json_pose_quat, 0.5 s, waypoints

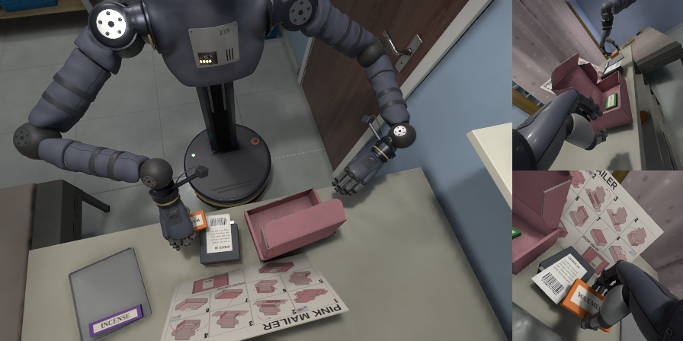R 517 -189 955, 0 0 -100, 100 8 0, 48, tips 15 -4 124, 21 59 125, 4 59 125, -13 58 122, -28 90 109. L 491 296 943, 14 -35 -93, -35 86 -37, 25, tips 15 -27 124, 21 -67 125, 4 -67 125, -12 -67 121, -27 -69 109. Base. Camera 699 -70 1739, -37 14 -92, 27 96 4
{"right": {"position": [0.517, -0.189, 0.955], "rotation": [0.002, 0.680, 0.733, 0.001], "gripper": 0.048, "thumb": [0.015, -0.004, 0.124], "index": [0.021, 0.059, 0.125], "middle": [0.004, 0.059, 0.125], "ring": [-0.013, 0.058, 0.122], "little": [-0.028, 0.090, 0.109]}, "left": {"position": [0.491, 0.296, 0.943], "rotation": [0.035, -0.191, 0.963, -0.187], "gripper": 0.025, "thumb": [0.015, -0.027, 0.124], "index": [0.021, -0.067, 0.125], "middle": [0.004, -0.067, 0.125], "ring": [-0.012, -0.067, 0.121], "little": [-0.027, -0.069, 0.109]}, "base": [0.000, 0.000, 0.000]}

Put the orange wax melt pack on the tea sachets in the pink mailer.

{"right": {"position": [0.492, 0.004, 0.952], "rotation": [0.001, 0.679, 0.734, 0.001], "gripper": 0.033, "thumb": [0.013, 0.009, 0.125], "index": [0.021, 0.053, 0.123], "middle": [0.004, 0.055, 0.123], "ring": [-0.013, 0.056, 0.121], "little": [-0.027, 0.090, 0.109]}, "left": {"ring": [-0.012, -0.068, 0.121], "little": [-0.027, -0.070, 0.109]}}
